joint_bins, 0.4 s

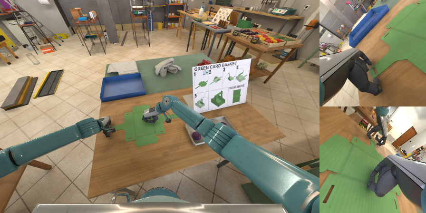R joints 54 -1 -52 49 70 -58 -58, 517 67 816, 1 9 -100, 10 99 9, 0, tips 18 40 104, 20 50 105, 7 45 64. L joints 38 57 -62 110 18 -64 75, 464 302 816, 0 0 -100, -97 -24 0, 29, tips 15 -17 107, 16 -77 107, 6 -44 74. Torso joints 336. Base. Head 0 48. Camera 135 -1 1390, 67 0 -74, 0 -100 0

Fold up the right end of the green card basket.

128 128 128 128 128 128 128 0 128 129 128 128 127 128 128 128 127 128 128 128 128 128 128 128 58 128 128 128 129 133 129 128 128 128 128 128 128 128 128 128
